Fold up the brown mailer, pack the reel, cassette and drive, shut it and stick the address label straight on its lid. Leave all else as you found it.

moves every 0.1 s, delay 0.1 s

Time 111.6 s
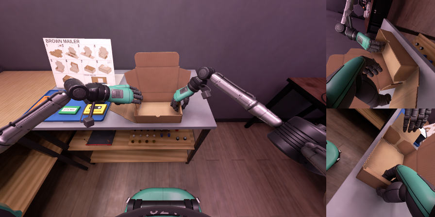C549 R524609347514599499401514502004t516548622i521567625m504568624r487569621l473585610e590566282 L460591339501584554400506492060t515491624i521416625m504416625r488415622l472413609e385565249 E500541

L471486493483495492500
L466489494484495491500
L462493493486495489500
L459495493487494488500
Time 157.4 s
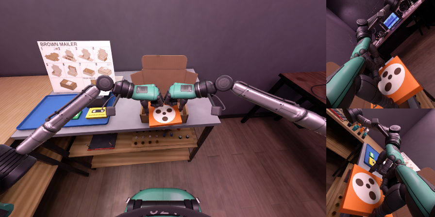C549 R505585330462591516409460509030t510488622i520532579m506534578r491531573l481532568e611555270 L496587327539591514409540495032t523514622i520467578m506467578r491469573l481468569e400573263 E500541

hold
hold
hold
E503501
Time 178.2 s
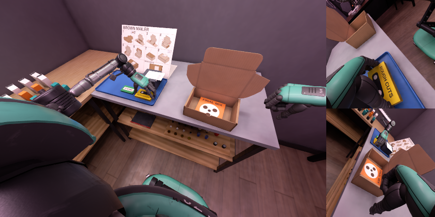C551 R591582312490597521416481552016t512502626i520532579m506534578r491531573l481532568e622545209 L463615369501600500407501537096t515515622i521392623m504394624r488394622l472400605e411560306 E526545

hold
L501501499t500476505
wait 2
Lt500478505i500509503m500502500r500501500
L501502500t500480504m500501500
Lt500475505i500510503m500502500
L501501499t500474505i500511503m500503501r500502501l500498499
L501499499
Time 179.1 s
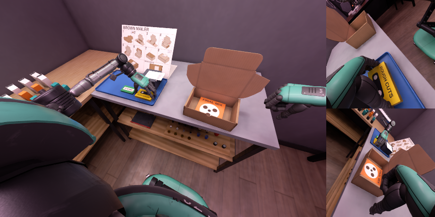C551 R591582312490597521416481552016t512502626i520532579m506534578r491531573l481532568e622545209 L463615369501600500407501537096t515515622i521392623m504394624r488394621l472400605e411560306 E526545

L500485498e494492501
L500469498t501475505e491486501
L500459496
L501458494t499483503i500498499m500509501r501507502
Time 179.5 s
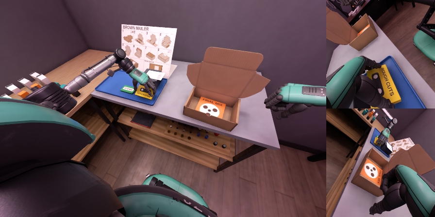C551 R591582311490597521416481552016t512502626i520532579m506534578r491531573l481532568e622545209 L463607368500600500407500537091t516505625i521404627m504393625r487391621l472398604e409557305 E526545

L502459491t500511498m500503500r500504500
L504463491
L503477494
Lt500504499
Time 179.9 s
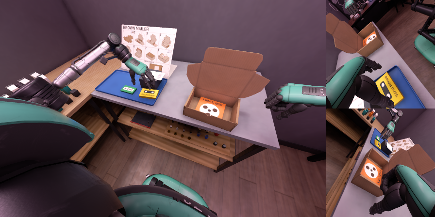C551 R591582311490597521416481552016t512502626i520532579m506534578r491531573l481532568e622545209 L465591365500600501407500537091t515506625i521403627m504398625r488398622l472398604e405552305 E526545

hold
Lt500499500i500494498m500502500l500501500
L503507503500497500500t500494500i500500499m500507500r500506500l500505503
L508517506500493500500i500505499m500506500r500510500
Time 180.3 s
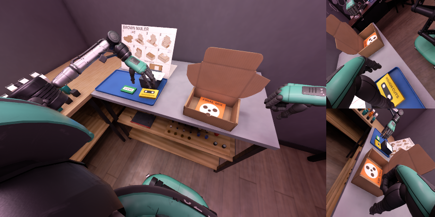C551 R591582311490597521416481552016t512502626i520532579m506534578r491531573l481532568e622545209 L465591365500600500407500536091t515507624i521402627m504399625r487398622l472399604e405551305 E526545

L510526508500491500500t500495500i500505499m500506500r500504500l500503502
L508529507500493500500t500495500i500504498m500505500r500504500
L504529504500496500500t500493500i500495499m500503500r500503500l500504502
L502530501500498500500t500499500i500496500r500499500l500501500
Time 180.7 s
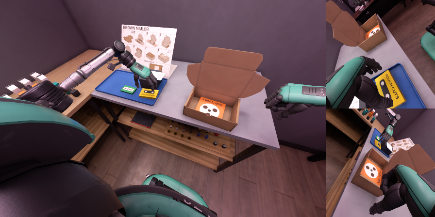C551 R591582311490597521416481552016t512502626i520532579m506534578r491531573l481532568e622545209 L468601368500600500404500526077t515500624i521408626m504407625r488406622l472404606e407555305 E526545

L500524500t500495500i500503500m500502500r500501500l500502501
L500516500t500486500i500511500m500505500
L500510500t500501500i500501500m500501500
L500509500t500503500i500500499m500501500r500502500l500501500
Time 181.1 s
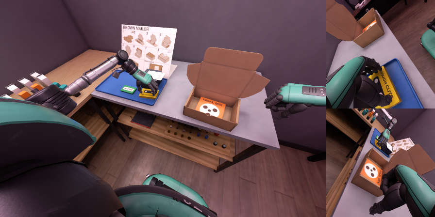C551 R591582311490597521416481552016t512502626i520532579m506534578r491531573l481532568e622545209 L468610368500600500403500525063t515490625i521412626m504411625r488407622l472407608e409558304 E526545

L500506500t500508500i500497500m500498501r500501500l501500500
L499505500t499506500m500499501
Lm500498500l500499500
Lt500504499
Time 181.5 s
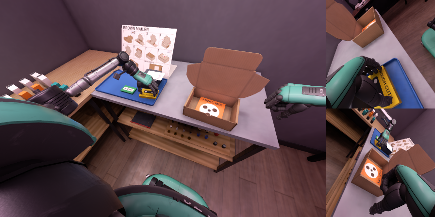C551 R591582312490597521416481552016t512502626i520532579m506534578r491531573l481532568e622545209 L469611369500600500403500525071t515496625i521409626m504410625r488408622l473406608e409559305 E526545

Lm500497500
L491504501500504500500
L482504502500508500500t500502500
L475504503500509501500
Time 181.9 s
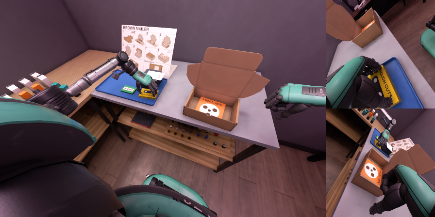C551 R591582312490597521416481552016t512502626i520532579m506534578r491531573l481532568e622545209 L467611369501600500404501529076t515498624i521408626m504407625r488408622l472406608e409559305 E526545

L473504504500508501500
L472504505499506501500t500500501i501500500m500500501
L473504506t500493501i500502500m500502501
L474504506500502502500t501487501i500505501m500505501
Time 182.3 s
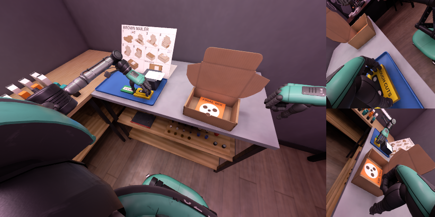C551 R591582312490597521416481552016t512502626i520532579m506534578r491531573l481532568e622545209 L457611370502600500407502538079t515499625i521407626m504404625r488408622l472407608e409558305 E526545

L474504507t501479499i500509500m501509500
L475504508500501501500t502476498i500512501m501511500
L475504509500501501500t501487499i500512500m500509500
L475504510500501502500t500502500i500507500m500503500
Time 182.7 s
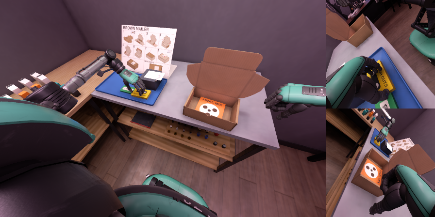C551 R591582312490597521416481552016t512502626i520532579m506534578r491531573l481532568e622545209 L446611373502600500408502540046t516474624i521412626m504413625r488408622l472407608e410556307 E526545

L475504511t499508501m500503500r500504500l500502501
L477504511t499516500i500503499m500502500r500507500l500505501
L477504512t499517500i500498500m500496500r500500499l500501500
L483504509t500515500i500495500m500493500r500496500l500498499
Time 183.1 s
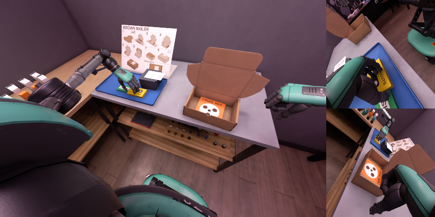C551 R591582312490597521416481552016t512502626i520532579m506534578r491531573l481532568e622545209 L437611378502600499408502540061t515489624i521412625m504413625r488413622l472410609e414554310 E526545

Li500495500m500493501l500498500
L497495501i500498500
L498483501l500499500
L499480501i500501500m500501500
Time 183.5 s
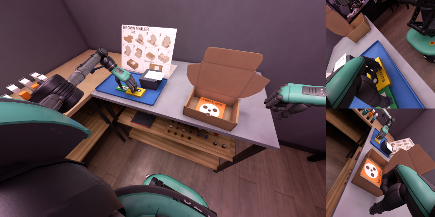C551 R591582311490597521416481552016t512502626i520532579m506534578r491531573l481532568e622545209 L435609378500600500408501540076t515498625i521407625m504406626r488408622l472408608e414553310 E526545

Lm500502500
L500497499m500502500
hold
Lm500501500
hold
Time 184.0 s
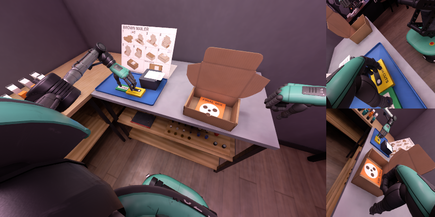C551 R591582311490597521416481552016t512502626i520532579m506534578r491531573l481532568e622545209 L435606378500600500408500540074t515498625i521408625m504408626r488408622l472407608e413552310 E526545

hold
hold
L499500500
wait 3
L503496502500493500500t500504500i500496500m500496500r500496500l500496498e493497497
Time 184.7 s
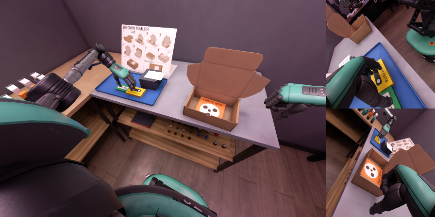C551 R591582311490597521416481552016t512502626i520532579m506534578r491531573l481532568e622545209 L435606378500600500408500540074t515498625i521408625m504408626r488408622l472407608e413552310 E526545

L505492505500485500500t500509500i500493501m500491500r500491500l500493497
L505491505500481500500i500493500
L506491505500481499500i500496500
L505492505500482499500
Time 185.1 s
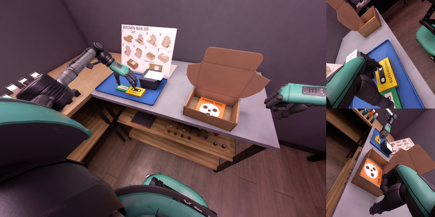C551 R591582311490597521416481552016t512502626i520532579m506534578r491531573l481532568e622545209 L437603380500600500402500521091t515506625i521401626m504400626r488400622l472401605e409551308 E526545

L505492504500481499500
L505493504500481500500
L505493503500481500500
L504494503500481500500
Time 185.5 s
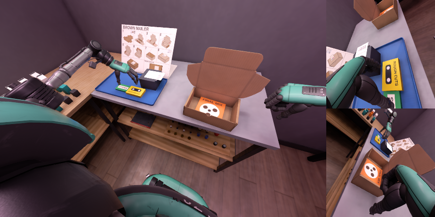C551 R591582311490597521416481552016t512502626i520532579m506534578r491531573l481532568e622545209 L439600382500600499400500491092t515507624i521400626m504400626r488400622l472400605e402550302 E526545

L503495502501481500500
L503497501501482500500
L503497500500482499500
L503498500500481499500
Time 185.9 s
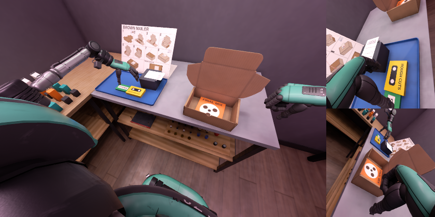C551 R591582311490597521416481552016t512502626i520532579m506534578r491531573l481532568e622545209 L440599383500600500405500468092t515507624i521400626m504400626r488400622l472400605e397548298 E526545

L503499499500481500500
L503500499500481500500
L502500498500481500500
L502500498500481500500
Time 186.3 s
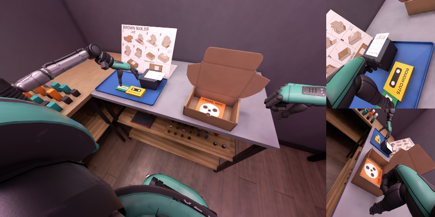C551 R591582311490597521416481552016t512502626i520532579m506534578r491531573l481532568e622545209 L441598383500600500418500443091t515507624i522401626m504400626r488400622l472400605e392543294 E526545

L502500499500481500500
L502500499500481500500i498498499
L502500499500481500500i499497499
L502500498500481500500i499497499
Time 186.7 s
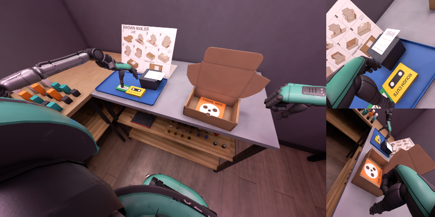C551 R591582311490597521416481552016t512502626i520532579m506534578r491531573l481532568e622545209 L442598382500600500435500424092t515507624i521401626m504400626r488400622l472400605e389537291 E526545

L502500497500481499500
L501500497500481499500
L501500497500482500500i501501500
L501500498500488500500
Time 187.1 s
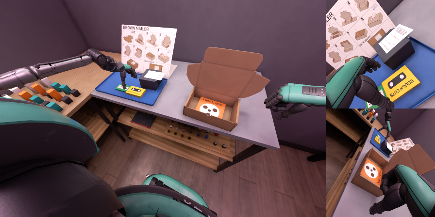C551 R591582311490597521416481552016t512502626i520532579m506534578r491531573l481532568e622545209 L443599381500600500461500408092t515507624i521399625m504400626r488400622l472400605e388533289 E526545

hold
L500499500
hold
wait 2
L501511499
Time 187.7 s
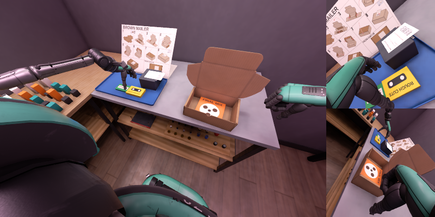C551 R591582311490597521416481552016t512502626i520532579m506534578r491531573l481532568e622545209 L443598381500600500465500406092t515507624i521400625m504400626r488400622l472400605e387533289 E526545

L502521499500501500500
L502528498
L500527499
L500527499
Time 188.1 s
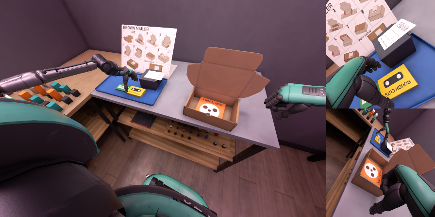C551 R591582311490597521416481552016t512502626i520532579m506534578r491531573l481532568e622545209 L444605380500600500464500407092t515507624i521400625m504400626r488399622l472400605e388536290 E526545

L500524500
L500516500
L500506500
hold
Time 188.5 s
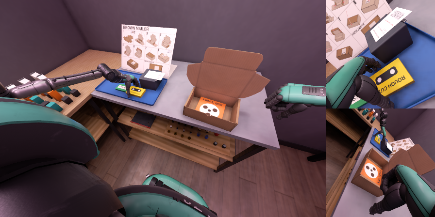C551 R591582311490597521416481552016t512502626i520532579m506534578r491531573l481532568e622545209 L444615380500600500464500407092t515507624i521400625m504400626r488399622l472400605e389541290 E526545

hold
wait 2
Lt500495500i500507500m500505500r500505500l500504502
Lt500489500i500512500m500511500r500510500l500509504
Lt500489500i500512500m500511500r500511500l500510504
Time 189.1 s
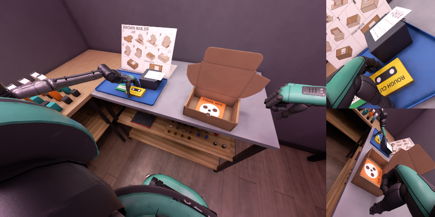C551 R591582311490597521416481552016t512502626i520532579m506534578r491531573l481532568e622545209 L444615380500600500464500407089t515506625i521402625m504401626r488401622l472401605e389541290 E526545

Lt500490500i500511500m500512500r500511500l501511503
Lt500491500i500506500m500505500r500505500l500504501
Lt500502500i499500500m500505500r500504500l500504500
Lt500495500i500503500m500501499r500506500l500504500
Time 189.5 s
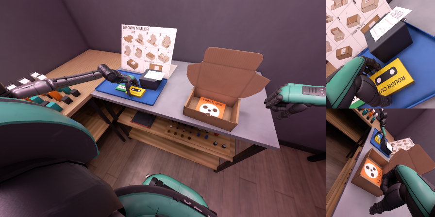C551 R591582311490597521416481552016t512502626i520532579m506534578r491531573l481532568e622545209 L444615380500600500464500407066t515495625i521414625m504414626r488414622l472413609e389541290 E526545

Lt500483499i500509500m500504499
Lt501471497i500514499m500505499r500502500
Lt501469496i499515499m500507499r500503499
Lt501469496i499517498m500509499l500502500
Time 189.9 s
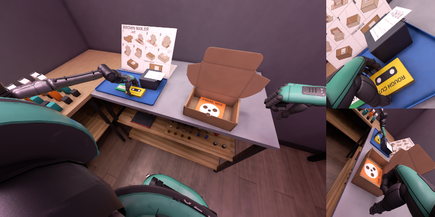C551 R591582311490597521416481552016t512502626i520532579m506534578r491531573l481532568e622545209 L444615380500600500464500407064t516494625i521415625m504415625r487415622l473417609e389541290 E526545

Lt500470496
Li500518498
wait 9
L500491499
L499475498
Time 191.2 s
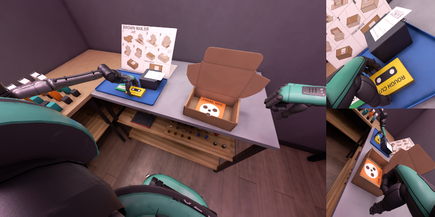C551 R591582311490597521416481552016t512502626i520532579m506534578r491531573l481532568e622545209 L444615380500600500464500407063t516494625i521415625m504415625r487415621l473419609e389540290 E526545

L498462497
L498458495
L498458494
L497460493t499470496r501504500
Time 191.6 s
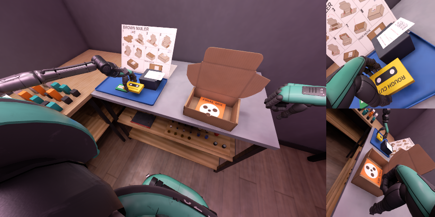C551 R591582311490597521416481552016t512502626i520532579m506534578r491531573l481532568e622545209 L443600379500600501464501407063t516494625i521415625m504415625r487415621l473419609e387530288 E526545

L498468494
L499484496
hold
hold
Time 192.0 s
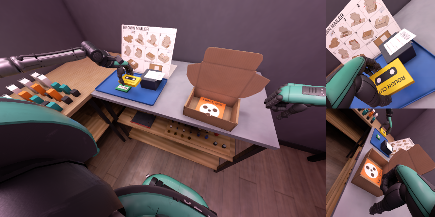C551 R591582311490597521416481552016t512502626i520532579m506534578r491531573l481532568e622545209 L442590377500600500464500407063t515494625i521416625m504415625r488415621l473419609e386525286 E526545

hold
L500499500
L503499498500501500500
L520499491
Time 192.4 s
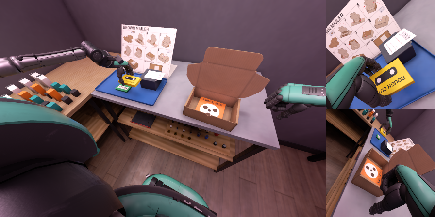C551 R591582311490597521416481552016t512502626i520532579m506534578r491531573l481532568e622545209 L443590377500600500464500407063t515494625i521416625m504415625r488415621l473419609e386525286 E526545

L538500482
L549499477
L551499477500501500500
L551499477e513534516
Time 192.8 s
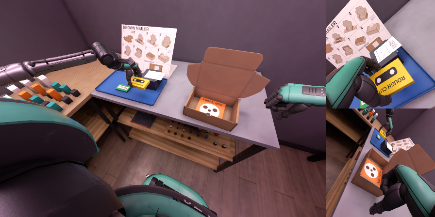C551 R591582311490597521416481552016t512502626i520532579m506534578r491531573l481532568e622545209 L458590370500600500463500407063t514494625i521416625m504415625r488415621l473419609e387530288 E526545

L551500478500501500500e517535518
L551500479500501500500
L551500479499502500500t501470496
L551500479
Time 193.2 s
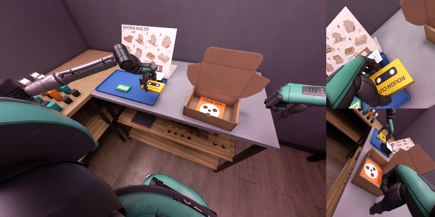C551 R591582311491597521416481552016t512502626i520532579m506534578r491531573l481532568e622545209 L479590361500600500462500408063t514494625i521416625m504415625r488415621l473419609e394545295 E526545

L552500479
L552500480500501500500
L552500481
L552500482500502500500
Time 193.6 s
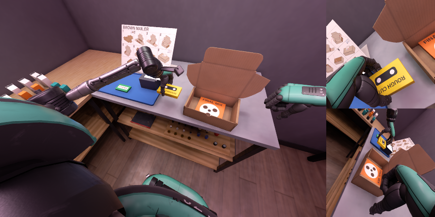C551 R591582311491597521416481552016t512502626i520532579m506534578r491531573l481532568e622545209 L503591352500600500460499408063t515494625i521416625m504415625r488415621l473419609e414562306 E526545

L552501482
L552502482501502499500
L553503482e548509510
L552503483500501500500
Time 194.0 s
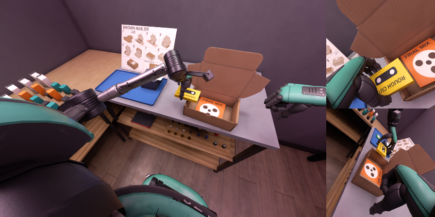C551 R591582311491597521416481552016t512502626i520532579m506534578r491531573l481532568e622545209 L522591346500600500458500409063t515494625i521416625m504415625r488415621l473419609e428567310 E526545

L552503484500502500500t502470496i499517498r500504500
L553504484
L550504485500502499500
L531502490
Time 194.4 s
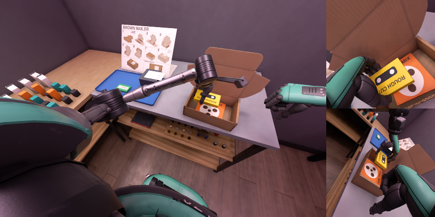C551 R591582311491597521416481552016t512502626i520532579m506534578r491531573l481532568e622545209 L544593340500600500456500410063t515494625i521415625m504415625r487415622l473419609e449569313 E526545

L511501496
hold
hold
L499499500
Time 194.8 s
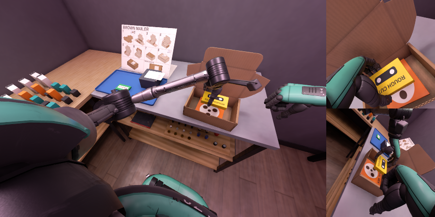C551 R591582311490597521416481552016t512502626i520532579m506534578r491531573l481532568e622545209 L550593338500600500455500411063t515494625i521415625m504415625r487415622l473419609e457570312 E526545

hold
L500506501
L501518503
L501527504
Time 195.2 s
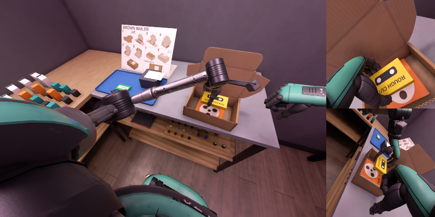C551 R591582311490597521416481552016t512502626i520532579m506534578r491531573l481532568e622545209 L550595339500600500455500411063t515494625i521415625m504415625r487415622l473419609e456570312 E526545

L501530505500499500500e497506496
L501526504
L500520502
L500515500
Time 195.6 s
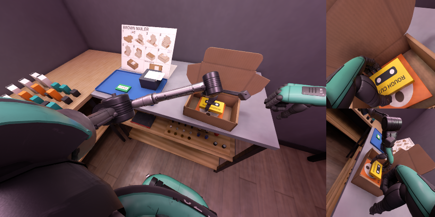C551 R591582311490597521416481552016t512502626i520532579m506534578r491531573l481532568e622545209 L550607340500600500456500410063t515494625i521415625m504415625r487415622l473419609e455573310 E526545

L500513500
L500510499
L500504499
hold
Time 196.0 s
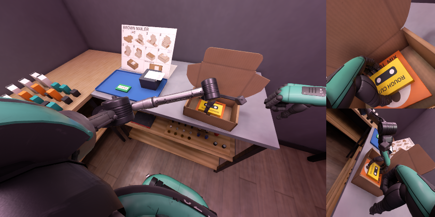C551 R591582311490597521416481552016t512502626i520532579m506534578r491531573l481532568e622545209 L550611340500600500456500410063t515494625i520416625m504415625r487415622l473419609e455575309 E526545

Lt500470495
hold
Lt500485499i500509500m500504500r500502500
Lt500500501i500501500m500501500r500501500
Lt500501500i500499500m500499500r500499500l500499500
Lt500501500i500498500m500498500r500498500l500498500
Lt500501500i500498500m500497500r500497500l500497500
L500500500t500502500i500497500m500497500r500497500l500497500
Lt500505500i500493500m500492500r500492500l501493499
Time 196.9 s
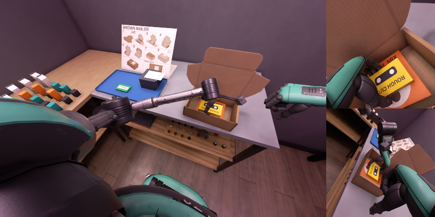C551 R591582311490597521416481552016t512502626i520532579m506534578r491531573l481532568e622545209 L550612340500600500456500410069t515497624i521413625m504413625r487412622l472417610e454575309 E526545

Lt500503500m500492500l501492499
Lm500492500l500493499
Lr500499500l500496499
Ll499497499
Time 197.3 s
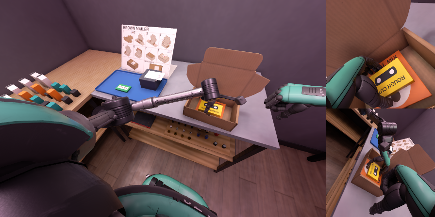C551 R591582311490597521416481552016t512502626i520532579m506534578r491531573l481532568e622545209 L550612340500600500456500410080t515500624i521406625m504403625r487405622l473408608e454575309 E526545

hold
L500495500m500501500
L500485500m500503500
L500482500
